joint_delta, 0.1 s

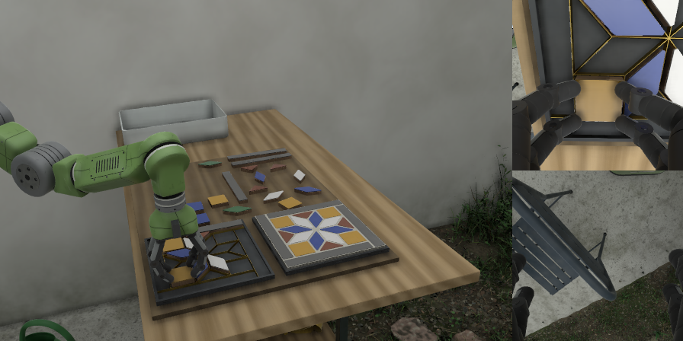R joints 11 -29 89 58 109 161 8, 446 -268 137, 0 0 -100, 0 100 0, 126, tips 18 -74 147, 18 74 147, -18 74 147, -18 -74 147. L joints -1 21 28 59 128 137 -14, 596 192 48, 0 0 -100, 79 61 0, 30, tips 18 23 145, 18 -23 146, -18 -23 146, -18 26 146. Torso joints 746. Base. Camera 1052 -509 630, -33 85 -41, 94 35 -5

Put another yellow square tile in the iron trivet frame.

L500500498501503496502485t500477490i500535483m500535482r500463483 B500500500
